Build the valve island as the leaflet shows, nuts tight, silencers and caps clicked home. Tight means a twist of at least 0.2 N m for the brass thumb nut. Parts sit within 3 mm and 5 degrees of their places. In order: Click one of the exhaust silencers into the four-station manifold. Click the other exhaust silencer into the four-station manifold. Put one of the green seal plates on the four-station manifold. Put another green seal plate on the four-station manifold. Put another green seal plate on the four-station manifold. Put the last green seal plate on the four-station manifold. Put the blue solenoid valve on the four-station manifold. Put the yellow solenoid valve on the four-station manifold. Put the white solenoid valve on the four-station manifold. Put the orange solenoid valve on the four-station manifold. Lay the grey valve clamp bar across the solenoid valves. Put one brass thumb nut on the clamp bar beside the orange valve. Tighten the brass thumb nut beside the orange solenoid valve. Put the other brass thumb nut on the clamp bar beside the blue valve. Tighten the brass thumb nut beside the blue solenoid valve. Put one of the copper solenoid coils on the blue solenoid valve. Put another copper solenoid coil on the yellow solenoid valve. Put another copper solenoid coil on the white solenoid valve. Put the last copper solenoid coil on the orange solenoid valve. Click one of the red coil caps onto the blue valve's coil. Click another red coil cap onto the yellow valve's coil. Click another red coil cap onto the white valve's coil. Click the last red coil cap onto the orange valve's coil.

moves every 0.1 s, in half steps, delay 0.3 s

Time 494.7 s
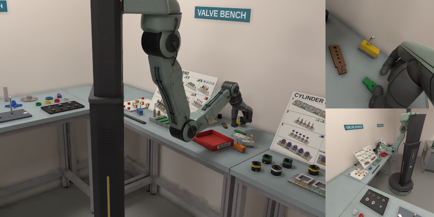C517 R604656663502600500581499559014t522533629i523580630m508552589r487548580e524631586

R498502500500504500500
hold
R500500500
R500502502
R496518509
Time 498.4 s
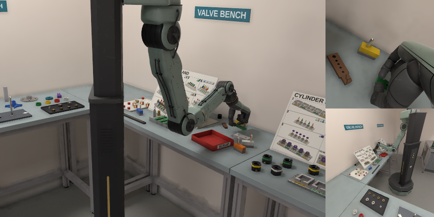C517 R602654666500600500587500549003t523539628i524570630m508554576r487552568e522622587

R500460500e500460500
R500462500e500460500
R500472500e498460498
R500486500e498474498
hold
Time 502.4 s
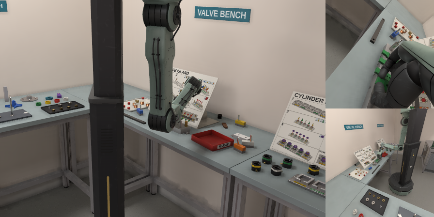C517 R515653664500600503437498578003t522539628i524569630m508554576r487552568e501613566

R498508500
R500510500
R502508498
R502506498
R502504502
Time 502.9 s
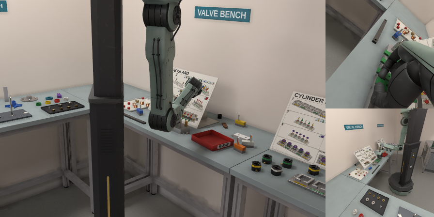C517 R514655664499600501435498576003t522539628i524569630m508554576r487552568e501613567

R501502504
R498502502
R496502501
R498502498
R499502496
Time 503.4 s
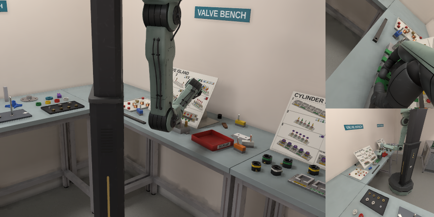C517 R514656664499600501435498576004t522539628i524569630m508554576r487552568e501613567

R500502498
R500502500
hold
hold
R500504500
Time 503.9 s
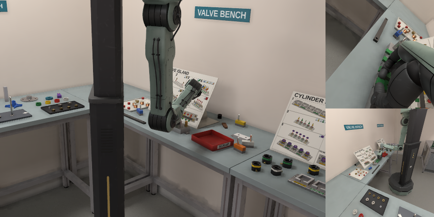C517 R514656664499600501435498576004t522539629i524569630m508554576r487552568e501613567

R500506500
R500504500
hold
hold
R500502500t500504499i501495497
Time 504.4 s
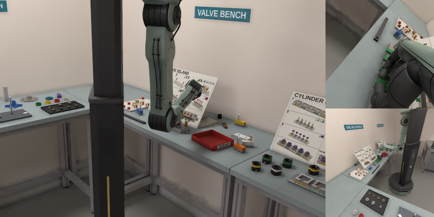C517 R514657664499600501435498576004t522539629i524569630m508554576r487552568e501613567

Rt500501500i500498499
R500502500t500499500i500501500
R500502500
Ri500501500
R500500500t500499500i500501500
Rt500497500i499503500
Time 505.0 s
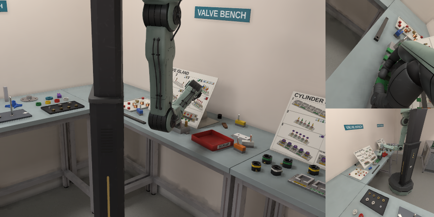C517 R514658664499600501435498576005t522538629i524570630m508554576r487552568e501613567

Rt500493501i499509500m500499504r500499503
Rt501496500i499509500m500498508r500499506
Rt500499500i499508500m500498509r500499506
R500496500t500503499i499502500m500500510r500498509
R500482500500504500500t500502499i500499500m500500506r500498506
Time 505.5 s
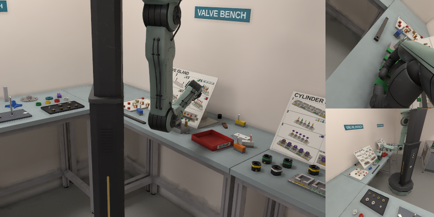C517 R514658664499600501435498576013t522532629i524576630m508553578r487551570e501613567

R497466503500510500500t501506497i501493498m500501500r500499501
R486454509500520500500t501510496i502488496m500500496r500500496
R475448516500530500500t500500501i500500501m500500501r500500501
R460456525500534500500t500500501i500500501m500500502r500500502
R448468534500534500500t499495502i499505502m500500503r500500503
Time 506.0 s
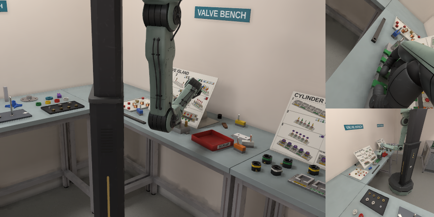C517 R514652664499600502440498580008t522537627i524575629m508553587r487549578e500614566

R441482539500534500500
R439490542500534500500t500498501
R442496543500534500500i500501501
R445500547500534500500
R447500550502536500500
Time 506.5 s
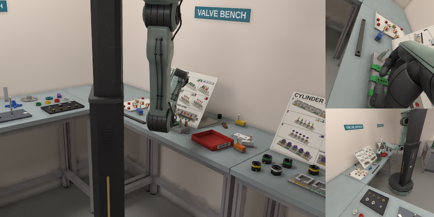C517 R501643673500600501468499595009t522536628i524576630m508552589r487549579e499614566

R451500556502536500500
R455500557500534502500
R460500562500534502500
R465500563502534500500
R469498564502534500500
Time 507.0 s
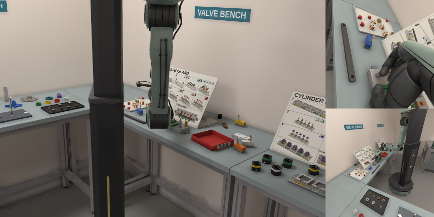C517 R486643687500600500502500600010t522536629i524577631m508552589r487549580e496612577

R474498567500534500500
R476500569500534500500
R476500569502534500500
R478498566502534500500
R480498560500530500500
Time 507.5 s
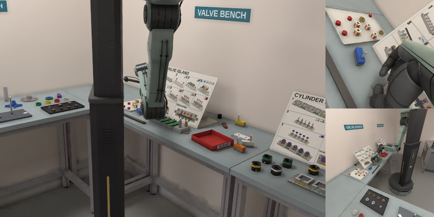C517 R477643705500600500534500594010t522536629i524577631m508552589r487549580e489607596

R484500549500524500500
R491500526502514500500
R499498506
R502498498500500500500
hold
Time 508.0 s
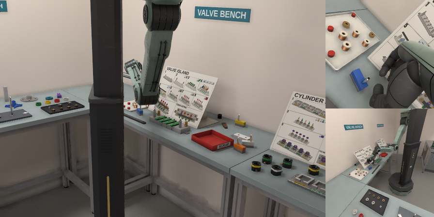C517 R472643721500600500559500581010t522536629i524577631m508552589r487549580e482598612

R498504502
R493520508
R488534511
R489538506
R495534503
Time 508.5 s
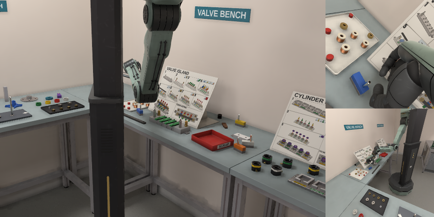C517 R472644722500600500559500581010t522536629i524577631m508552589r487549580e482598613

R498520500
R500506500
hold
hold
Rt500504500i500496500
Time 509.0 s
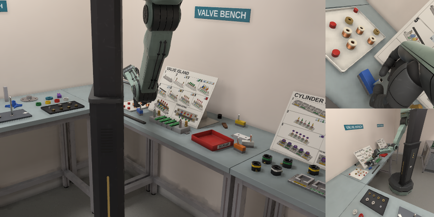C517 R470652723500600500559500581010t522536629i524577631m508552589r487549580e481597614

Rt500505500i500495500
Ri501495500
Ri501495500
Ri501495500
Rt500502500i500495500
Rt500503500i500495500
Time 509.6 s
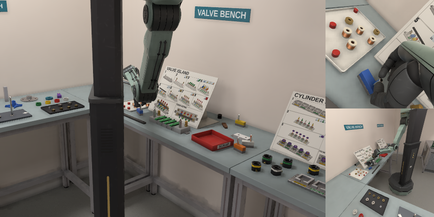C517 R470652723500600500559500581002t523541629i525571631m508552589r487549580e481597614

Rt500504500i500499500
Rt500501499i500498499
Rt500503497i501495496m500500497r500500497
Rt501506496i502492495m500500496
Rm500500496r500500496
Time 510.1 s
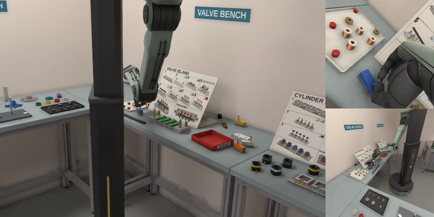C517 R470652723500600500559500581000t522542629i524567632m508552589r487549580e481597614

Rt501507497i501493497m500500496r500500497
Rm500500496r500500497
Rm500500496r500500497
Rm500500496r500501497
Rm500500496r500501497
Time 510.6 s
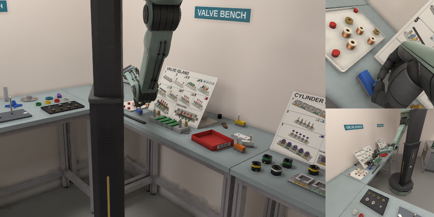C517 R470652723500600500559500581000t522543628i525565630m508552583r487549574e481597614

R500492498500498500500
R502478498500492500500m500501497r500501497
R505468497500484500500
R512462491500474500500
R519462484502466500500m500501499r500501499
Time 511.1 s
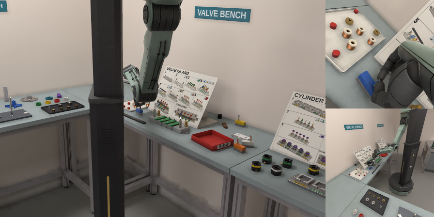C517 R470650723500600500557500582000t522543628i525565630m508553577r487550570e482598613

R522462481502464500500
R524466478500464500500
R526468478500464500500
R530470477500464500500
R530472477500462500500
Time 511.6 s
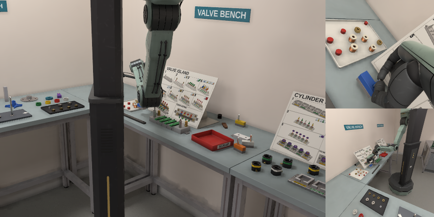C517 R475640719501600501529499596000t522543628i525565631m508554575r487552568e488602606

R529472475500462500500
R531474475500464500500
R531474475500464500500
R531476475498464500500
R531476475498464502500
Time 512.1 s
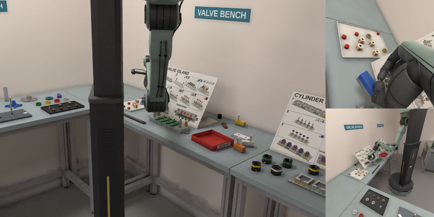C517 R483632712501600503494498600000t522543628i525565631m508554575r487552568e495605601

R531476475500464502500
R531476475500464500500
R533478472498464500500
R535484472498464500500
R537492472500464500500
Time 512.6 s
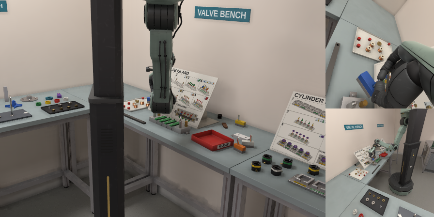C517 R492625705500600504460497592000t522543628i525565631m508554575r487552568e501606600

R535504474498464502500
R531518475498464502500
R524530480498464500500
R517538486498464500500
R511542494498464500500
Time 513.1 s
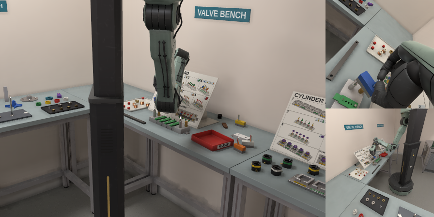C517 R501625697498600504431496572000t522543628i525565631m508554575r487552568e508605601

R505546497500462500500
R502544498500464500500
R502538500500470502500
R500528498500480502500
R500512500500490500500
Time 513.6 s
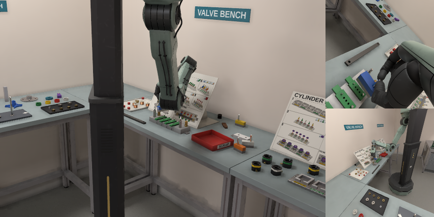C517 R503636695497600503410496543000t522543628i525565631m508554575r487552568e511602605

hold
hold
hold
R499500496495502505500
R499502496492504510500
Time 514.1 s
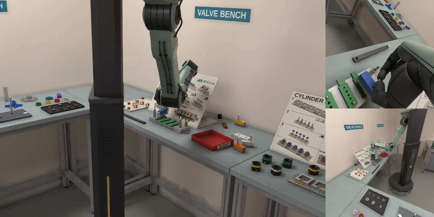C517 R504640695496600503406495534000t522543628i525565631m508554575r487552568e512601607

R502502498494504510500
hold
R500498500500500500500
hold
hold
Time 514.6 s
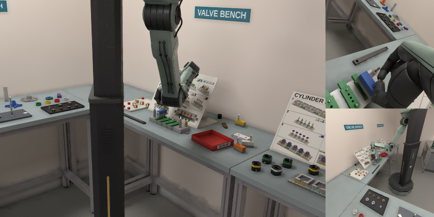C517 R503641695490600499407491537000t522543628i525565631m508554575r487552568e513601608

R500502500
R500506500500498500500
R500506500
R500504500
R500506500
R500508500
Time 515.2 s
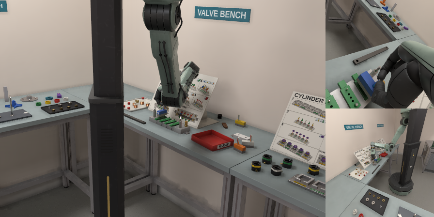C517 R503641695491600499407492536000t522543628i525565631m508554575r487552568e513600608

R500506500
hold
hold
hold
Rt501503499i501497498
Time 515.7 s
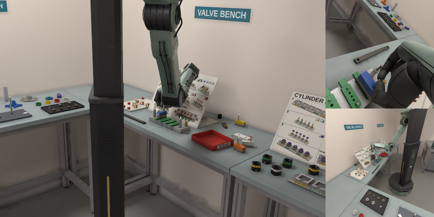C517 R503643695491600499407492536000t522543628i525565631m508554575r487552568e513601608

R500502500t501500500i500499500
Rt500499500i500501500
hold
Rt500499499i500501499
Rt500499500i500501500
Rt500495501i499505500m500500501r500500501
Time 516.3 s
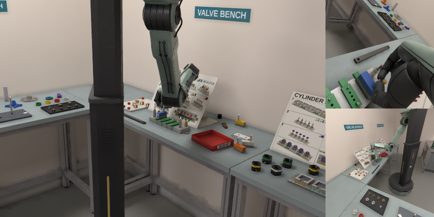C517 R503643695491600499407492536000t522541628i525567631m508554575r487552568e513601608

Rt500495501i499508500m500499506r500498505
Ri499506500m500499507r500499506
Rt500499500m500500507r500499506
R502496498t500499500i500503500m500500507r500499506
R503480497502502500500m500499506r500498505
R510466492504504499500m500500503r500499504
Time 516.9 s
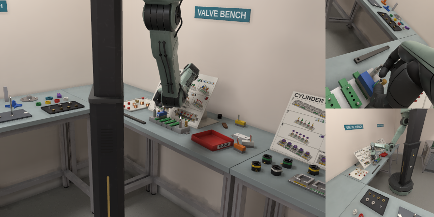C517 R503643695491600499407492536009t522536629i524575631m508553582r487550573e513601608

R534466476505504497500m500500502
R559474459505506495500
R575488449507508494500
R584500443509510494500
R586508443509510494500
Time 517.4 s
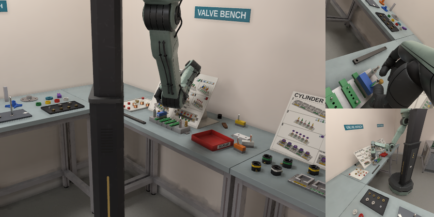C517 R509637691493600503408492538011t522535629i524577631m508553589r487548580e515603603

R586512443507510494500
R586514443507510492500
R586514443507508492500
R586512443507508492500
R588512442506510490500
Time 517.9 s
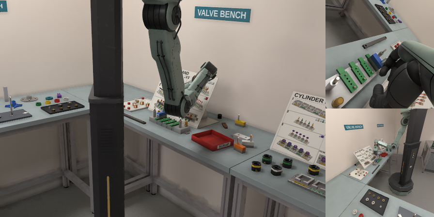C517 R532638676498599512412493546011t522535629i524577631m508553589r487548580e518607589

R591512449506510490500
R594514463507510492500
R599512483506510490500
R601508503506510490500
R598506528508510490500
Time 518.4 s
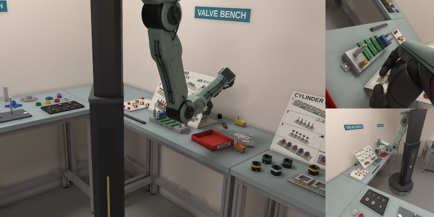C517 R556641661506598519416495554011t522535629i524577631m508553589r487548580e522608582

R590504546508510490500
R583500560506510490500
R580500567506510489500
R576500569508510488500
R574500570508510490500
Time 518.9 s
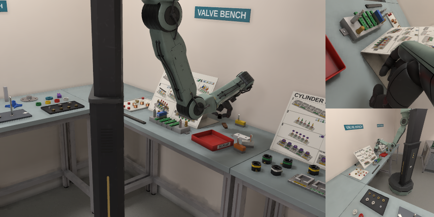C517 R583643667515596525421497561011t522535629i524577631m508553589r487548580e535602589

R572498568508510490500
R567498563508510490500
R554500552506508490500
R541498540505506493500
R521498522
